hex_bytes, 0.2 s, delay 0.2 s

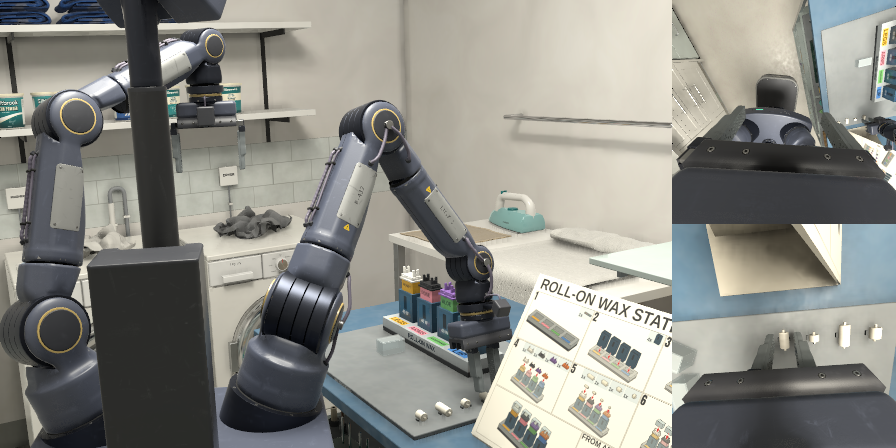R 255 575 1298, 10 97 -22, -89 0 -45, 27. L -251 164 1451, 0 100 0, 99 0 11, 110. Base. Camera 622, -1 20 98, 100 4 0

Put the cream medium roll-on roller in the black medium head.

7E07FE84980A80D801C0B800800800800800800000800800800
